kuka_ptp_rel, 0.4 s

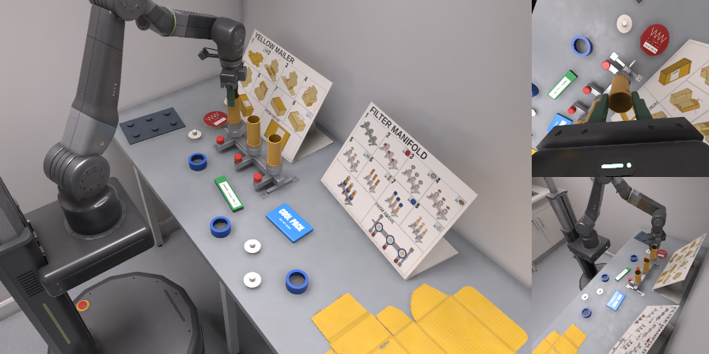R joints -19 40 77 0 63 -117, 588 110 202, 0 0 -100, 70 71 -1, 40. Torso joints 490. Base. Camera -38 -951 1087, 41 57 -71, 82 -58 0

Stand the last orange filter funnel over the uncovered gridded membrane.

PTP_REL {A1 0.11, A2 0.58, A3 -0.42, A4 0.33, A5 -0.32, A6 -0.36}
GRIP(36.7)
